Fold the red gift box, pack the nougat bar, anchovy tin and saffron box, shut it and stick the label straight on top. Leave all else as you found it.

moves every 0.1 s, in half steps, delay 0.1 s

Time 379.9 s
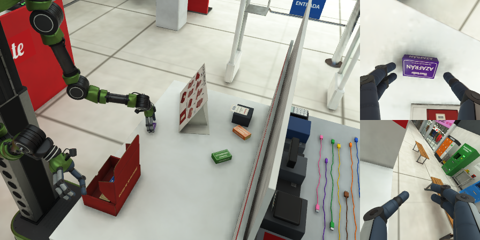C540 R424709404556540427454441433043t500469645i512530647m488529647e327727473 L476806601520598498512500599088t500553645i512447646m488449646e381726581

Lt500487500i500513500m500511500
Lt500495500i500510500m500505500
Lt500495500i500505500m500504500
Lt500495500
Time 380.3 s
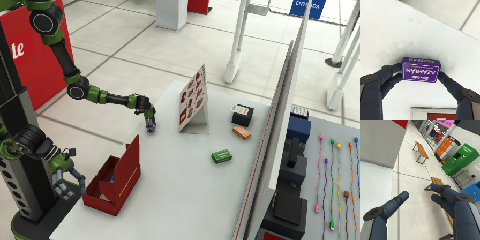C540 R424709404556540427454441433043t500469645i512530647m488529647e327727473 L476807601520598497512500599068t500543645i512458647m488459647e380726581

Lt500485498i500509499m500511499
Lt500477496i500516498m500518498
L500494500502500498500t500476495i500519498m500520497
L509474492505506495500m500520497
L517446482510512492500t500481497i500516498m500518498
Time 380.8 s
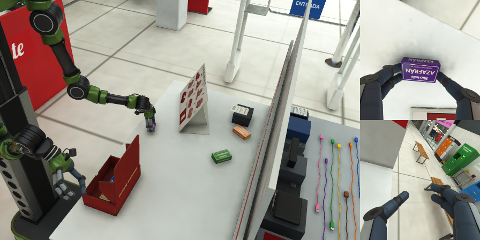C540 R424709404556540427454441433043t500469645i512530647m488529647e327727473 L476806601521598498512499599063t500540645i512459647m488459647e380726581

L516412458520522488500t500484497i500514498m500515498
L505388436526530488500t500486498i500512498m500513498
L479382412530536489500t500487499i500512499
L454386399533538493500t500487499i500511499m500513499
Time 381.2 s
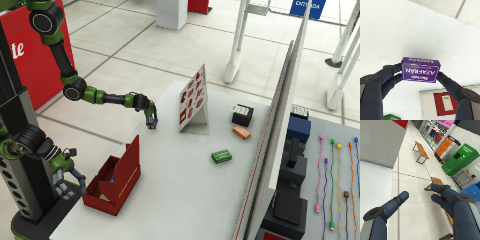C540 R424709404556540427454441433043t500469645i512530647m488529647e327727473 L478791593527596506525486596064t500540645i512459646m488459646e373727579

L428398393534540497500t500487499m500512499
L410410393533538499500i500510499
L394420396529538502500t500486498m500512499
L384430400527536502500
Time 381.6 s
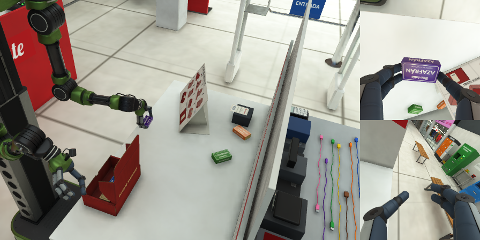C540 R424709404556540427454441433043t500469645i512530647m488529647e327727473 L466776576531593518544469584064t500541645i512459646m488459647e360728581

L377436404525536503500
L372444407523534501500
L371454403516530501500
L374468398508526500500
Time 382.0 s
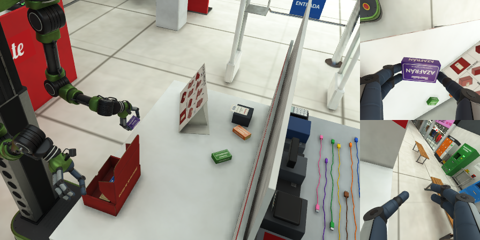C540 R424709404556540427454441433043t500469645i512530647m488529647e327727473 L447766561534591524559459570064t500541645i512459646m488459647e350727589

L387486385498520500500
L403504373490514500500
L425522361480504502500
L446534352474496503500
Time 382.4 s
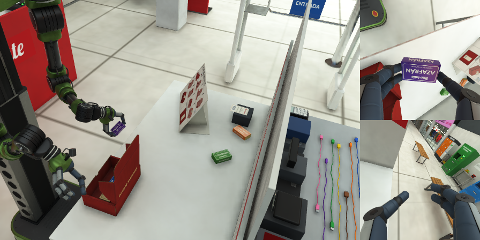C540 R424709404556540427454441433043t500469645i512530647m488529647e327727473 L431765542537591519564460565064t500541645i512459646m488459647e353726593

L465540346468486505500
L483540342467480507500
L496536339463474510500
L511534340464470512500
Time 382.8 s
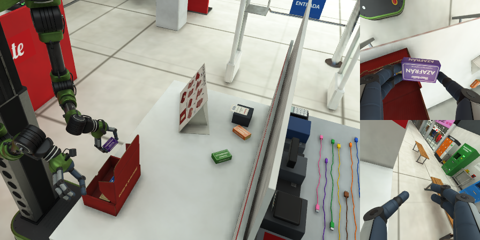C540 R424709404556540427454441433043t500469645i512530647m488529647e327727473 L427772517534594506559474577064t500541645i512459646m488459647e362728579

L521530342464464514500
L531528348467460517500
L531528369474462520500
L525528396482468522500
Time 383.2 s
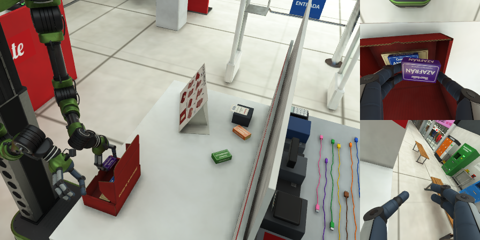C540 R424709404556540427454441433043t500469645i512530647m488529647e327727473 L431777492526596495543493590064t500541645i512459646m488459647e372724557

L513522438489478517500
L506512470
hold
hold
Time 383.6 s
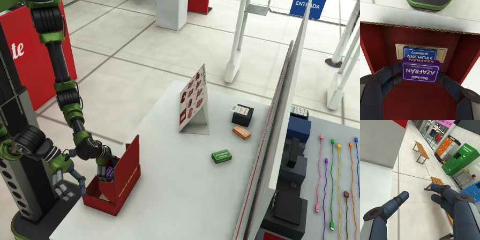C540 R424709404556540427454441433043t500469645i512530647m488529647e327727473 L433780484520598493534500594064t500541645i512459646m488459647e377721549

hold
hold
hold
hold
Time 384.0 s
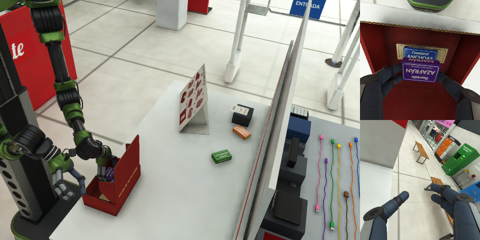C540 R424709404556540427454441433043t500469645i512530647m488529647e327727473 L433780484520598493534500594064t500541645i512459646m488459647e377721549

hold
L499500504
hold
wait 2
L500528502
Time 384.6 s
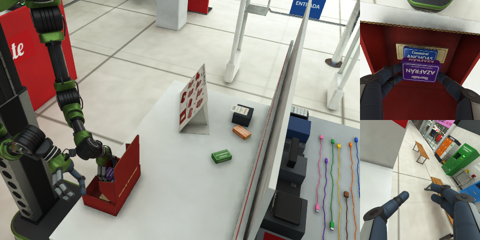C540 R424709404556540427454441433043t500469645i512530647m488529647e327727473 L433780484520598493534500594064t500541645i512459646m488459647e377721549

L502556502
L502574502
L502574502
L500564500
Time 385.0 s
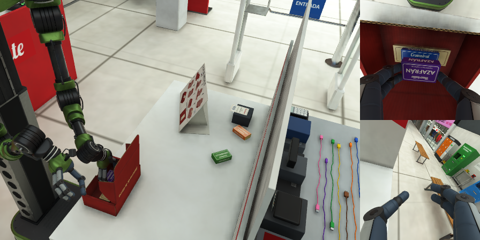C540 R424709404556540427454441433043t500469645i512530647m488529647e327727473 L434789484520598493534500594064t500541645i512459646m488459647e378720547

L500550500
L498532502
L498516502
hold
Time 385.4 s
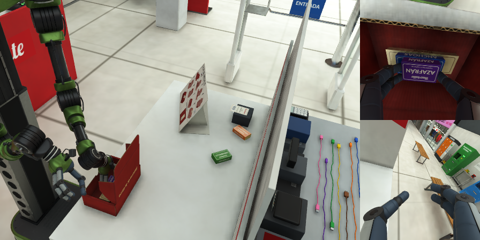C540 R424709404556540427454441433043t500469645i512530647m488529647e327727473 L434797484520598493534500594064t500541645i512459646m488459647e379719546

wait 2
Lt500490499i500508499m500510499
Lt500497500i500503500m500503500
Lt500501500i500499500m500499500
Lt500502500i500498500m500498500
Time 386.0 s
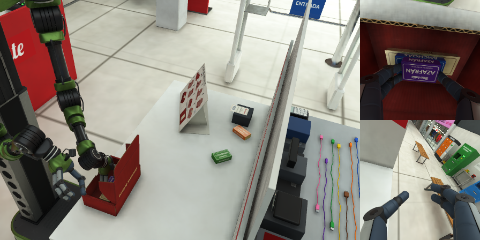C540 R424709404556540427454441433043t500469645i512530647m488529647e327727473 L434797484520598493534500594067t500543645i512459646m488458647e379719546

Lt500502500i500496500m500496500
Lt500503500i500495500m500495500
Lt500511500i500488500m500490500
Lt500509500i500487500m500493500
Li500487500
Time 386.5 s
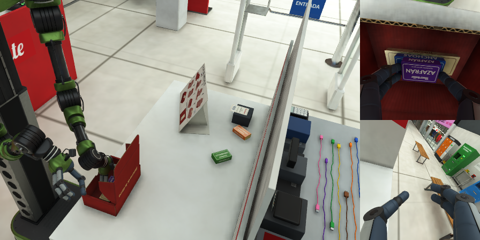C540 R424709404556540427454441433043t500469645i512530647m488529647e327727473 L434797484520598493534500594084t500551645i512451646m488450647e379719546

Li500491500
Li500498500
Li500503500
L498494502i500505500
L498476502
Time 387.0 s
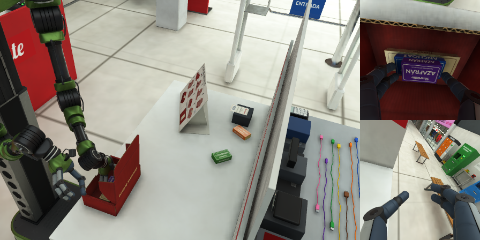C540 R424709404556540427454441433043t500469645i512530647m488529647e327727473 L434797484520598493534500594089t500553645i512445646m488449647e379719546

L498456502
L498438502
L499430504498500500500
L497416507487492495500
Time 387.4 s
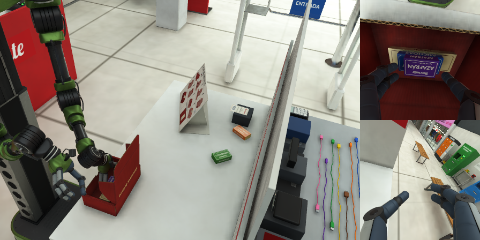C540 R424709404556540427454441433043t500469645i512530647m488529647e327727473 L434791484520598493534500594087t500553645i512448646m488449647e378720548

L495410513471482488500
L482428532451466482500
L471452553436452479500
L458470572428440481500
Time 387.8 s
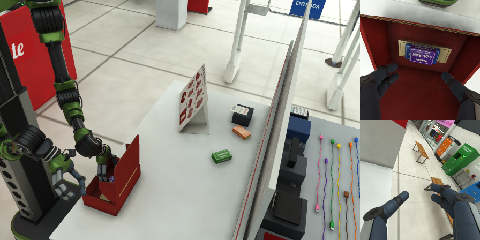C540 R424709404556540427454441433043t500469645i512530647m488529647e327727473 L433778486527594479525514596087t500553645i512448646m488449647e371725560

L454470581427434483500
L458462579434440488500
L465458567447450493500
L477466544465468497500
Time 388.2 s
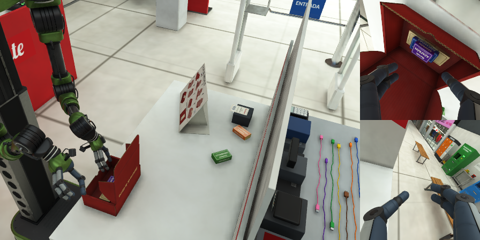C540 R424709404556540427454441433043t500469645i512530647m488529647e327727473 L427773497546578459496548587087t500553645i512448646m488449647e360728583

hold
hold
L498496502
hold
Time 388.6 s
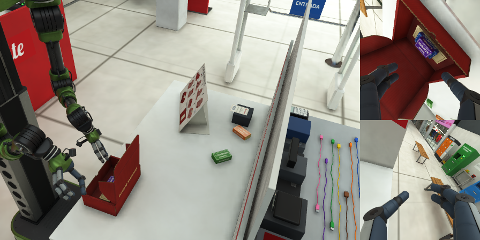C540 R424709404556540427454441433043t500469645i512530647m488529647e327727473 L425769501551573455488558580087t500553645i512448646m488449647e357727587

hold
B497497501
B489487506
B480475511
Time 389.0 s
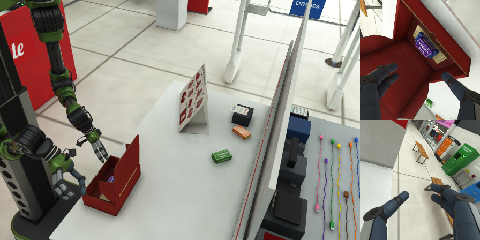C540 R424709404556540427455441433043t500469645i512530647m488529647e325727472 L424769501551573455487558580087t500553645i512448646m488449647e355727587

B475469513
L486496493502500498500 B477472511
B485482507
hold
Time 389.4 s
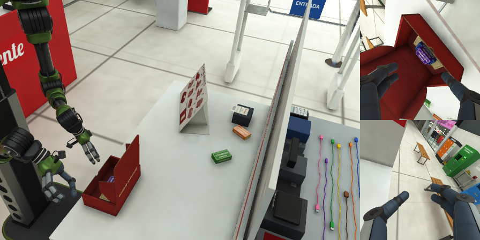C540 R413708400558539429456442432043t500469645i512530647m488529647e315727465 L411769497553573457485558580087t500553645i512448646m488449647e341727581

hold
hold
hold
hold
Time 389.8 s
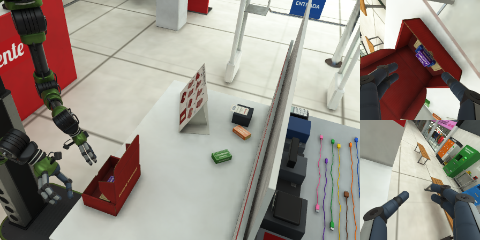C540 R416709401558540429457441432043t500469645i512530647m488529647e316727465 L413770498553573457484558580087t500553645i512448646m488449647e341727581

L487494494
hold
hold
hold
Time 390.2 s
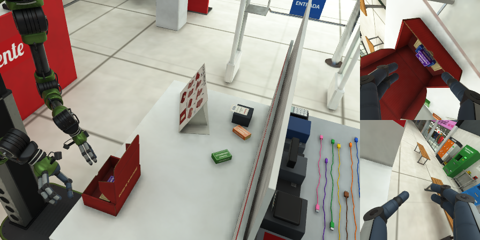C540 R414709400558540429457441432043t500469645i512530647m488529647e315727465 L411769497553573457485558580087t500553645i512448646m488449647e341727581

hold
hold
hold
hold
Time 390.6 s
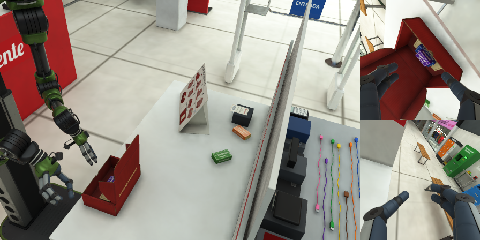C540 R415709401558540429457441432043t500469645i512530647m488529647e315727465 L412770497553573457485558580087t500553645i512448646m488449647e341727581

R501522508499490506500 L508480488487488496500t500499500i500501500m500501500
R511550518498480513500 L522458476474476492500t500495500i500505500m500504500
R520588533500464522500 L540426463453456488500t500497500i500503500m500502500
R522614545501452526500 L549400455436442485500t500494500i500505500m500504500
